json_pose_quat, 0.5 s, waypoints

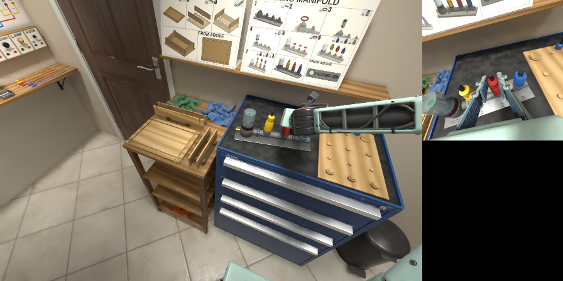R 649 101 131, 80 6 -60, 8 -100 0, 25. Base. Camera -7 167 608, 63 28 -72, 40 -92 0
{"arm": {"position": [0.649, 0.101, 0.131], "rotation": [0.015, -0.894, -0.035, -0.446], "gripper": 0.025}, "base": [0.000, 0.000, 0.000]}

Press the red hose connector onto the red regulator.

{"arm": {"rotation": [0.017, -0.896, -0.035, -0.441], "gripper": 0.013}}
